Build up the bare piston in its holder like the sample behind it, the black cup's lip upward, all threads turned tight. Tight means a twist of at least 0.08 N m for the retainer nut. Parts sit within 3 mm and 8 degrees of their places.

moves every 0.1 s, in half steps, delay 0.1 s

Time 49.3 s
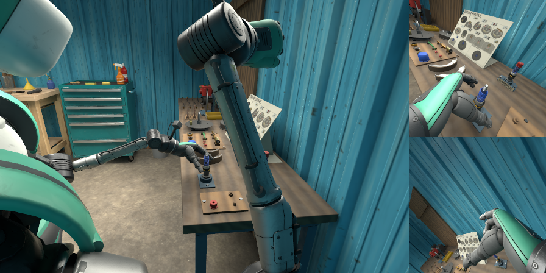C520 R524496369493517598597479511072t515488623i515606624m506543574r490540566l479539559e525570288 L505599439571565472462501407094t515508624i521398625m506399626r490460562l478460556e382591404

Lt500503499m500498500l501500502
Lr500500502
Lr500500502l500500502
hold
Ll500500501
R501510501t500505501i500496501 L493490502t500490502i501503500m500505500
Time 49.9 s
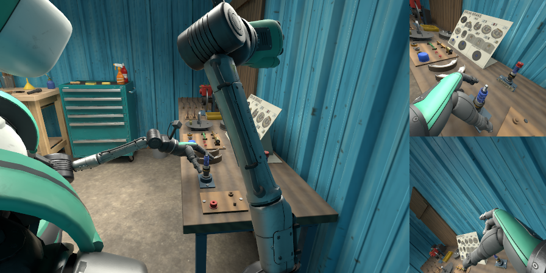C520 R524496369493517598597479511072t515488623i515606624m506543574r490540566l479539559e525570288 L505598439571565472462501407095t515512623i523398625m506394625r490460565l478460559e382591404

R506532505496496502500t500510502i500490502 L479468508503502503500t500484502i501509500m500511500
R513558509490494502500t500512501i500488501 L475450510505506507500t500485501i500508500m500511500e483468528
R518582513487490502500t500512500i500487500 L486440503509510511500t500489500i500506499m500512500
R522596517486490503500t500510500i500489500 L507438493512514514500t500490500i500507499m500512500
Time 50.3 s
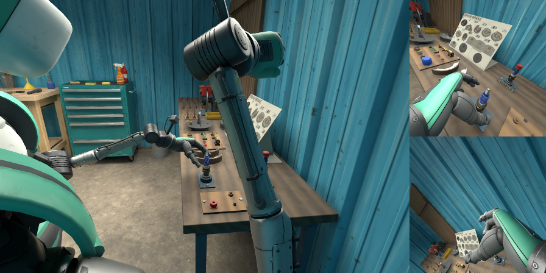C520 R526502370491521597597480514057t515497625i515595626m506543574r490540566l479539559e523574284 L501593440569567472461501408077t515498625i524407626m506404625r490460566l478461559e379588407

R523602519486490503500t500511500i500488500 L528436482515516519500t500487500i500509500m500512500
R523602519486490503500t500505500i500495500 L540442471516518521500t500489500i500510500m500512500
R522602517485488505500t500503500i500496500 L541456456518520522500t500497500i500511500m500510500
R522602517483488504500t500503500e482524454 L532476448518520522500t500498500i500509500m500505500
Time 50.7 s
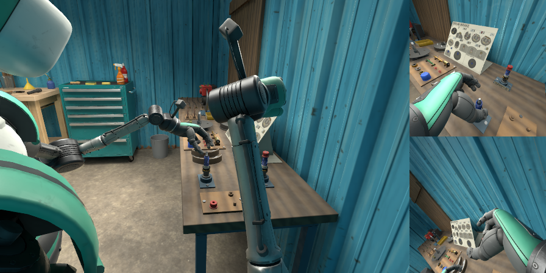C520 R530524374482530594596484523038t515510625i515581625m506543574r490540566l479539559e518585275 L505580436557578472451505413051t515484625i524417626m506419626r490460566l478461559e388581413

R522600517485490502500 L522494447518520522500t500498500m500503500
R522602517486490503500t500503500 L515512448518520522500t500496499i500502499m500503499
R521602519486488503500t500504500i500494500 L510524447521520522500t500499500m500501500
R521602519485488502500t500501500i500499500 L509534443521520522500t499500500
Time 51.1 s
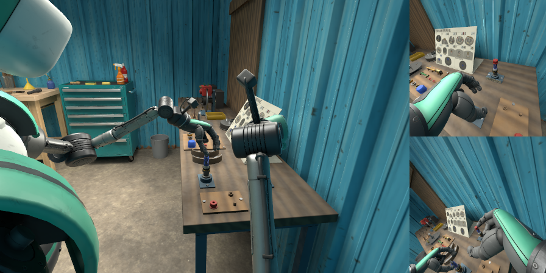C520 R535549379473541587594490534034t515513625i515580626m506543574r490540566l479539559e513590265 L510580424537590478436507424039t515480624i524426625m506426625r490460566l478461559e399576415

R521600519485490502500 L509542435519520523500
R521598519486490503500 L507548428519520523500
R519590518486490503500 L507550425518520522500
R515574514489492503500 L507550428518520522500
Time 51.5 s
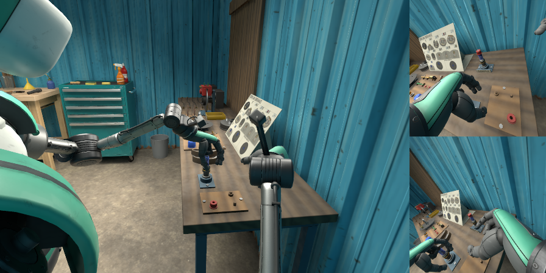C520 R539568382466548581591496541032t515514625i515579626m506543574r490540566l479539559e511592263 L511588413520597487426506433040t515481625i524426625m506425625r490460566l478461559e404577413

R510550509493496502500 L506546432518520522500
R504528504494498500500 L505538442515516519500
R501510501 L502528459510512512500
L502516477506506508500e513496498
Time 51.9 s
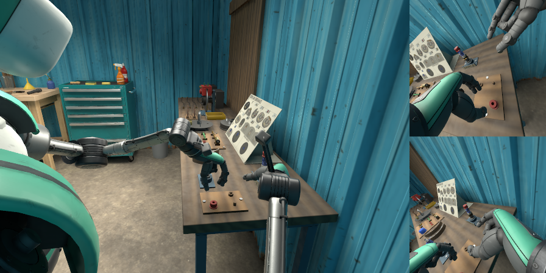C520 R541580384462553576589500545032t515514625i515579626m506543574r490540566l479539559e511592264 L512598399503600498417502445040t515481625i524426625m506425625r490460566l478461559e411578410

L500506492
L499500499500500500500
hold
hold
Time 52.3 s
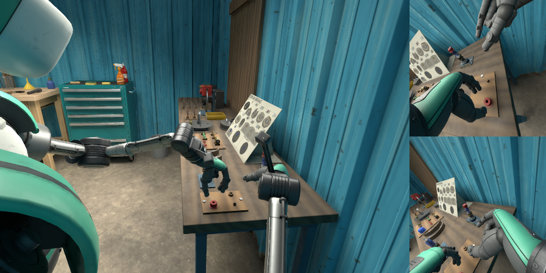C520 R541581384462553576589500545032t515514625i515579626m506543574r490540566l479539559e511592264 L512601396500600500415500447040t515481625i524426625m506425625r490460566l478461559e413577410

L500498500
hold
hold
L500518500t500499500m500501500
L499538501t501494499i500501500m500503499
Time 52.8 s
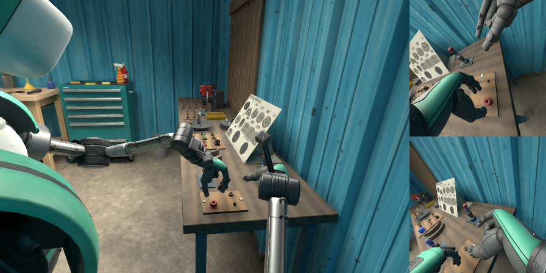C520 R541580384462553576589500545032t515514625i515579626m506543574r490540566l479539559e511592264 L512601396500600500415500447040t515481625i524426625m506425625r490460566l478461559e413577410

L499544501t500497500m500503500
L499538501t500496499m500502499
L500530500t501490498i500505500m500505499r500500498l501500498
L500522500t501500500i500499500m501500500r500500501l501500500
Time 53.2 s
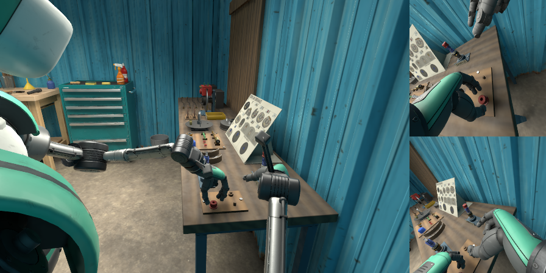C520 R541581384462553576589500545032t515514625i515579626m506543574r490540566l479539559e511592264 L511610396500600500415500447030t515474623i524428625m506430624r490460565l478461559e410581408

L499512499t500496500i500502500m500503500r500500499l501500500
L499504499t499506501i500500501m500498501r500500501l500500501
hold
hold
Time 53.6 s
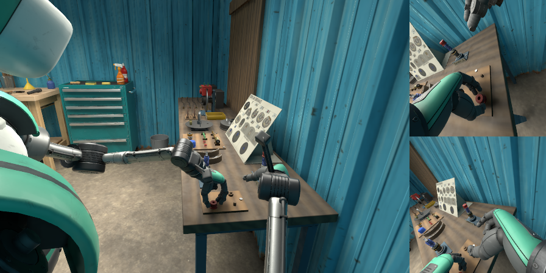C520 R541580384462553576589500545032t515514625i515579626m506543574r490540566l479539559e511592264 L511612396500600500415500447030t515475624i524429626m506430625r490460565l479461559e410582408

Lt500498500i500504499m500503500
Lt500491500i500507499m500509500
Lt500490500i500506500m500505500
Lt500496500i500504500m500505500
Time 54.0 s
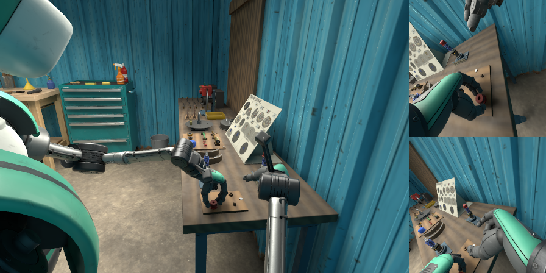C520 R541580384462553576589500545032t515514625i515579626m506543574r490540566l479539559e511592264 L511612396500600500415500447022t515472624i524434625m506435625r490460566l478461559e410582408

Lt500502500i500504500m500504500
Lt500498499i500501499m500503499
Lt501493498i500501499r500500497l501500498
hold
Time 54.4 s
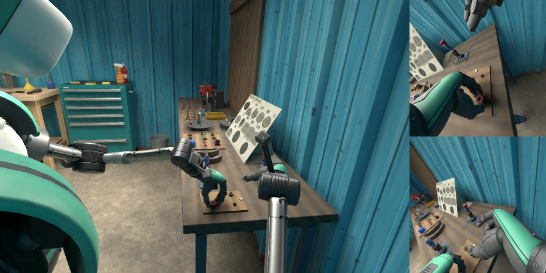C520 R541581384462553576589500545032t515514625i515579626m506543574r490540566l479539559e511592264 L511612396500600500415500447018t515471624i524437625m506437625r490460566l479461559e410582408

Li499502500m500502499r500500497l501500497
Lt500494499i499504500m500504499r500500497
L500494500t500493499i499505499m500505498l500500498
L500476500t500492498r500500497l500500498
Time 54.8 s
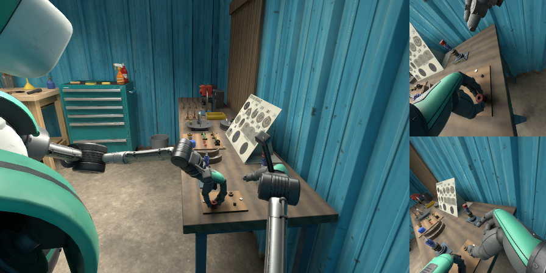C520 R541580384462553576589500545032t515514625i515579626m506543574r490540566l479539559e511592264 L511612396500600500415500447016t515469624i523437625m506437625r490460561l479461556e410581408

L500458503t500491498i500505499l500499498
L499456507500494500500m500505499r500499497l500499498
L496462513500484500500l500499498
L497468519500474500500
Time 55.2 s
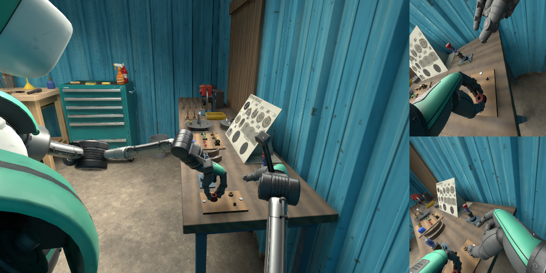C520 R541580384462553576589500545032t515514625i515579626m506543574r490540566l479539559e511592264 L511604397500600500417500444016t515469624i524438625m507437626r490459558l478460553e411580409

L494472524500466500500m499505498r500499498l500499498
L493472529501462501500e520484499
L494468530501462501500e521482501
L494470527500462500500t501490497r499499499e524484498
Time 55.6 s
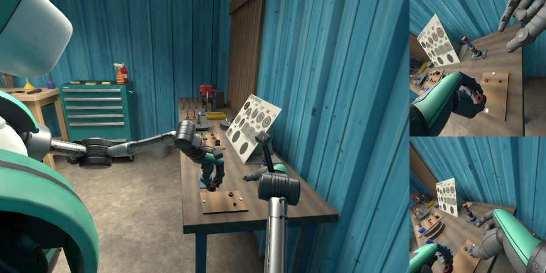C520 R541580384462553576589500545032t515514625i515579626m506543574r490540566l479539559e511592264 L510598403500600500433501425015t515469624i524438625m506437626r490458556l478458551e415577409

L494472527500462500500t501491498
L495474526501462501500
L494476524500462503500r500499500
L494478524500462500500
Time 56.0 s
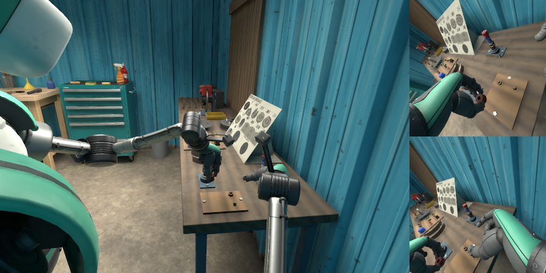C520 R541581384462553576589500545032t515514625i515579626m506543574r490540566l479539559e511592264 L509592409500600500457500410015t515469624i524438625m506437626r489458556l478458551e420575408

R497500503 L493478526500462500500t501492498
R485506519 L494478527501462501500i499503499e523476499
R471516541 L496478528501462501500t501493498m500504498e518444519
R455526564 L494476533500462500500e510416534
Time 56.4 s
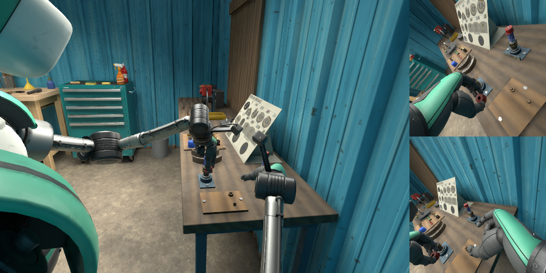C520 R539581387462553576589500545032t515514625i515579626m506543574r490540566l479539559e511593265 L508588414500600500484500401015t515469624i524438625m506437626r490457556l478458551e425571407

R443530580 L492474539500462500500t500492497e506408532
R437530586 L489474542500462500500t500489497i499505498m500505498e505416521
R439534585 L489476542500462500500t500488497i499506498m500506498e506428511
R439532585 L491476543500462500500t501487496m500507497e510436504
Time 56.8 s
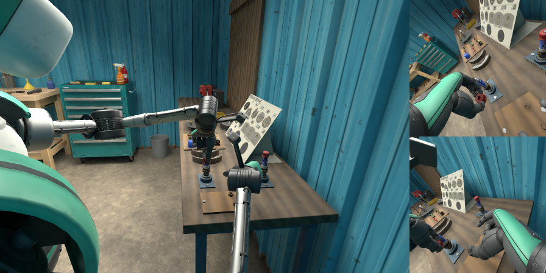C520 R527588404462553575589500545032t515514625i515579626m506543574r490540566l479539559e506597278 L506583422500600500513500401015t515468624i524438625m506437625r490457556l478458551e426554413

R439534585e470506568 L491478543500462500500t501489497m500506498e513444498
R443532580e488490557 L491478543500462500500t501492498i499504499m500505499e514450494
R448528572500500500500e506478546 L491482543500462500500e515458489
R462520550e503482535 L493486534500468500500m500505498e515468489
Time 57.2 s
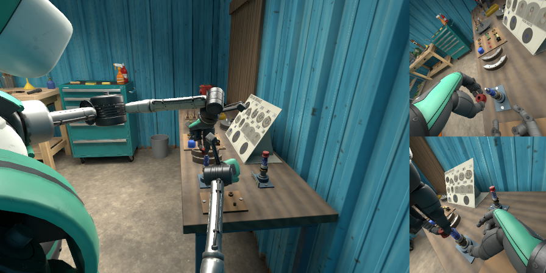C520 R515596421462553575589500545032t515514625i515579626m506543574r490540566l479539559e500597292 L503579432500600500540500408015t515468624i524438625m506437626r490457556l478458551e428541413

R479512529e494494524 L495490523500478500500e512478490
R491504513e495500512 L496492513501488501500e508486494
hold
L499498499500500500500
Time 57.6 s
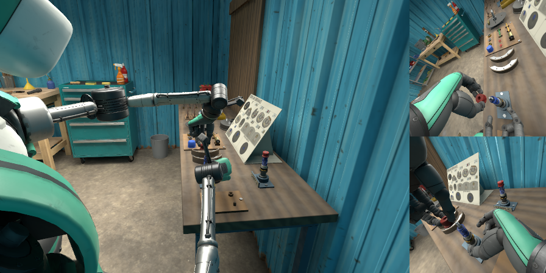C520 R511598427462553576589500545032t515514625i515579626m506543574r490540566l479539559e500595298 L502577436500600500553500415015t515469624i524438625m506437626r490457556l478458551e431536411

hold
hold
L500500500
hold
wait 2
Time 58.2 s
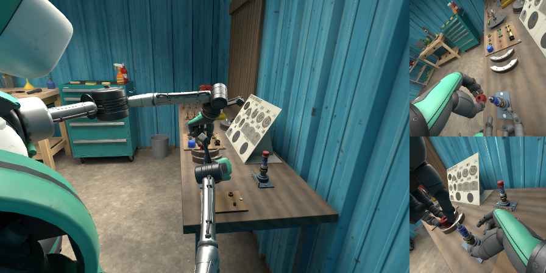C520 R511598427462553576589500545032t515514625i515579626m506543574r490540566l479539559e500595298 L502577436500600500553500415015t515469624i524438625m506437626r490457556l478458551e431536411

R496508510 L507506504
R492516520t500505499i500495499 L516512509
R491520524t500502500i500498500 L516516509
R491520524t500502500i500498500 L513514507t499492497
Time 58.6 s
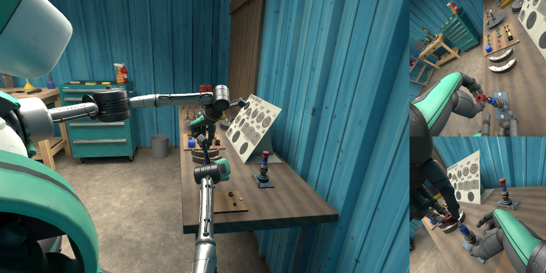C520 R510600430462553576589500545029t515516624i515576625m506543574r490540566l479539559e499595299 L504579438500600500553500415015t515469624i524438625m506437626r490457556l478458551e433537409

R488520525t500507499i500493499m500500498r500501498l500500499 L507514504
R490520523t500501500i500499500m500500501r500501500l500500501 L501514501
R492516517t500506499i500494499m500500499r500500499l500500499 L500514500
R495510512t500498501i500503501m500500501r500500501l500500501 L500512500
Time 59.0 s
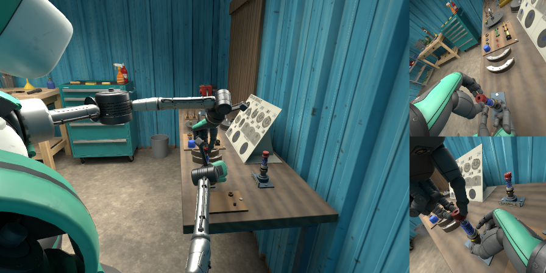C520 R508605435462553575589500545024t515520624i515573625m506543574r490541566l479539559e496595304 L506582438500600500553500415015t514469624i524438625m506437626r490457556l478458551e435538408

R497504506 L499512499
L499510499
Rt500499500
hold
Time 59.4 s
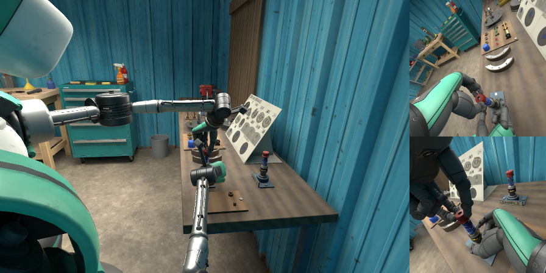C520 R507606436462553576589500545026t515518625i515575626m506543574r490541566l479539560e495594305 L506584438500600500553500415015t514469624i524438625m506438625r490457556l478458551e434540408

hold
Lt501491498
Rt500504500i500496500 Lt502489498i499505499
Rt500509500i500491500 Lt502485496i499507498m500507497
Rt500503499i500497499 Lt502482494i499508497m500509496
Rt500510498i500490498m500500499r500500498l500500499 L500502500500502500500
Rt500504500i500499500m500501500r500499500l500500499 Lt501489497i499505498m500506498
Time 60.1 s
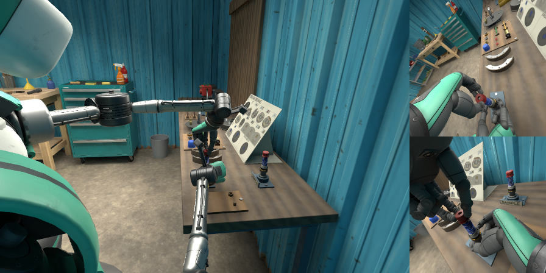C520 R507606436462553576589500545017t515524624i516570626m506543574r490541566l479539560e495594305 L506584438500600500553500415014t514468624i524439625m506438625r490457556l478458551e434540408

Rt500498500i500501500 L500500500500502500500t501488497
Rt501506499i501492498m500500499r500500499 L500500500500504500500t502486496i498507498m500507497
Rt501515496i502483495m500500497r500500497l501500498 L500500500500508500500t502484495m500508497
Rt502521494i503479493 L500500500500516500500t501489497i499505499m500506498
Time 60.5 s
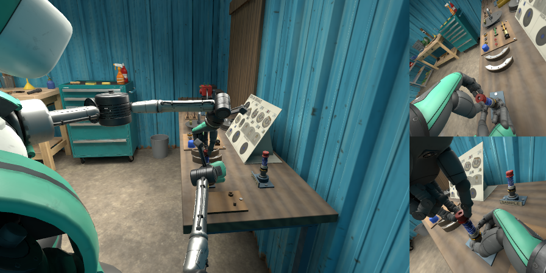C520 R507606436462553576589500545016t515526624i516569625m506544574r490540566l479539559e495594305 L506584438500600500551500414015t515468624i524439625m506438625r490457556l478458551e434540409

Rm500500497r500500497l501501497 L500500500500538500500t501488496i499506498
Rt502521494i503479494m500500497r500500497 L500500500499560499500t501486495i499507497m500507497
Rm500500497r500500497l500500498 L500500500499576499500t501485495i498508497e433492544
Ri502479493m500500497r500500497l500500498 L500500500499584499500t501490497i499505498m500505498
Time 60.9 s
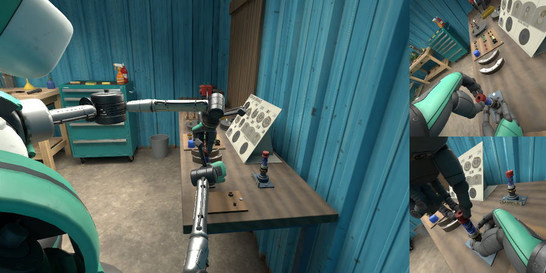C520 R507606436462553576589500545013t516527624i516567625m506544569r491540562l479540556e495594305 L506584438500600500527500404015t515468624i524439625m506438625r490457556l478458551e427540414

Rm500500497l500500498 L499500499500588500500t501487496i499506498m500506497
Rm500500497r500501497l500501498 L499500499500588500500t501485495i499507498m500507497
L500500500499588499500t501482495i498509498m500508497e429502527
Rm500501498l500501498 L500500500499588499500t501480493i498510497m500509496
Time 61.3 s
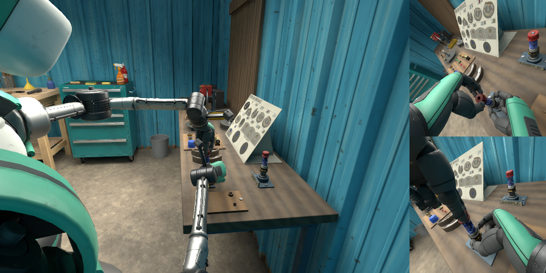C520 R507606436462553576589500545013t516528624i516567625m506544565r491540558l479540553e495594305 L506585438499600500464500407015t515468624i524439624m506438625r490457556l478458551e411539421

Rm500501498r499501499 L499500501499588499500t501479493m500510496
L499500501499588499500t501481493m500509496
L499500501499588499500t501482494i499509497m500509497e471510506
Rt501520493r500502499l500501499 L499500501499588499500
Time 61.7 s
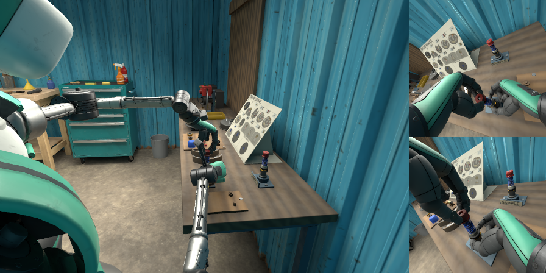C520 R507606436462553576589500545014t516528624i515567625m506545563r490541557l478541551e495594305 L506585438499600500415500447014t515468624i523439625m506438625r490457556l478458551e400541425

L499500501499588499500t501483494m500508497
R500500500 L500500500499588499500t501484495i498508497
L500502500499588499500
L500502500499588499500t501485495i498507497m500507497
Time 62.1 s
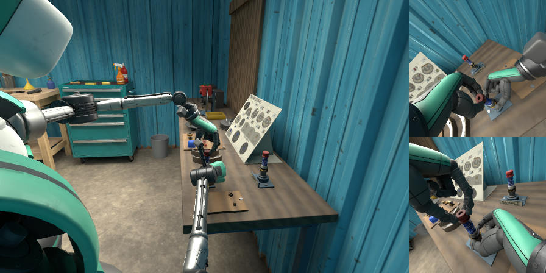C520 R507606436462553576589500545014t515527624i515567625m506545563r490543556l478542550e495594305 L506584438500600500401500517014t515468624i524439625m506438625r490457556l478458551e403545424

L499502499500582500500
L500502497500572500500
L500500497500544500500t501483494i499509497m500508497
Lt501481493m500509496
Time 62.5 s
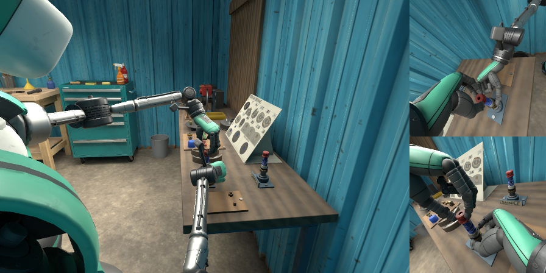C520 R507606436462553576589500545014t515527624i515567625m506545563r490543556l478542550e495594305 L505584438500600500422500563014t515468624i523439624m506438625r490457556l478458551e415546420

Lt501480493i499510497
Lt501487496i499507498m500506497
Lt500490497i499505498m500505498
L500502500500494500500t500497499i499502499m500502499
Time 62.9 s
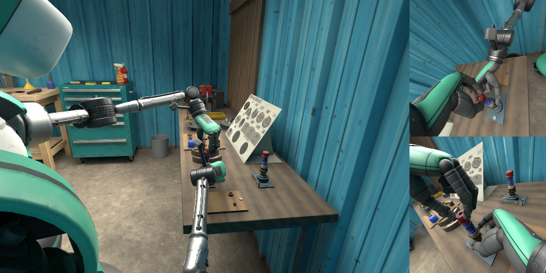C520 R507606436462553576589500545014t515527624i515567625m506545563r490543556l478542550e495594305 L505584438500600500427500568014t515468624i524439625m506438625r490457556l478458551e417546419

L500502500500486500500t500501500i500499500m500500501e481496509
L500502500500464500500i500499500m500499500
L499502501501440501500t500501500i500498500m500498500
L499500501501422501500t501501500i500497500m500497500
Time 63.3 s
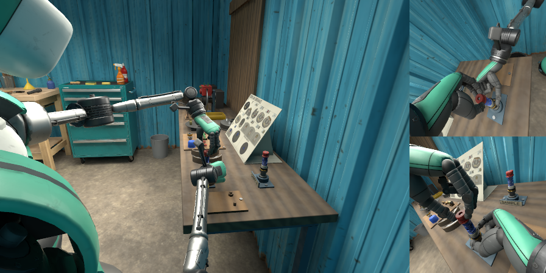C520 R507606436462553576589500545014t515527624i515567625m506545563r490543556l478542550e495594305 L506585438500600500418500558018t514471624i524437625m506437626r490457556l478458551e413545421

L500498500501414499500t501504500i500495500m500495500r500501501l500501501
L501496499501412499500t501505500i500495501r500500503
L500498497500412500500m500497500r500501504l501502505e469472507
L500498497500410500500t500501500r500503505l501501504
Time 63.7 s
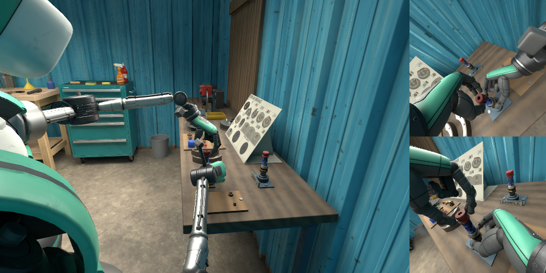C520 R507606436462553576589500545014t515527624i515567625m506545563r490543556l478542550e495594305 L505585438499600501400499502026t515474624i524432625m506432625r490458557l478459552e400544425

L501498499500410500500r500503504
L501500499500410500500r500502504l500500502
L503500500500410500500r500500502
L501498499500410500500r500500502l500500502e556488486
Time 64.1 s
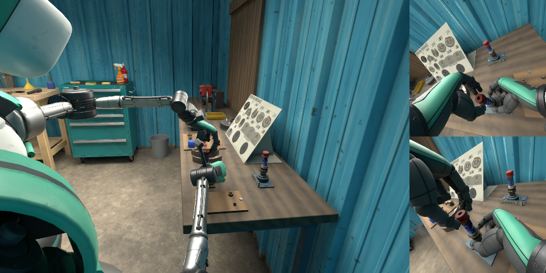C520 R507606436462553576589500545014t515527624i515567625m506545563r490543556l478542550e495594305 L505585438500600500420500441029t515475624i524431625m506431625r490461563l478460556e400540425

L500498500501408501500
L500498500501408501500r500499502l501500502
L501502499500410503500e579496467
L500502497500410503500
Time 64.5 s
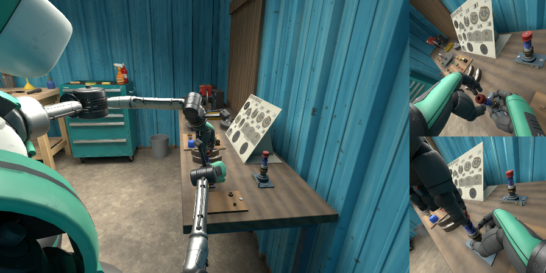C520 R507606436462553576589500545014t515527624i515567625m506545563r490543556l478542550e495594305 L506585438501600500473501404029t515475624i524431625m506431625r490460565l478460558e413538421

L500500497500410503500
L500500497499416501500
L498502496499428501500
L497500497500456503500
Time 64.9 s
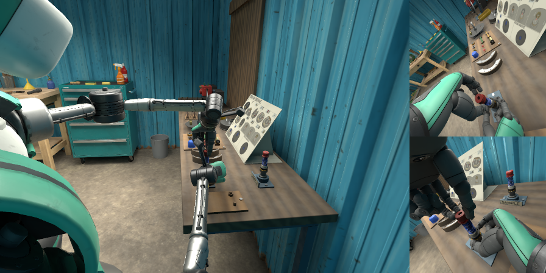C520 R507606436462553576589500545014t515527624i515567625m506545563r490543556l478542550e495594305 L506585438501600500542500409029t515475624i524431625m506431625r490460566l479460559e432539410

L499500499
hold
hold
L497500500500502500500t500498500i500503500m500503500
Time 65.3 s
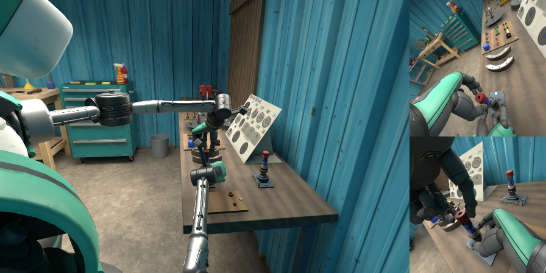C520 R507606436462553576589500545014t515527624i515567625m506545563r490543556l478542550e495594305 L506585438500600500553501415029t515475624i524431625m506431625r490460566l479460559e434540408

L499500501499506499500t500496500i500506500m500505500e490492507
L499500501499510499500m500505500
L499498501500516500500t500497500i500506500m500505500
L500498500500536500500t500497500m500505500
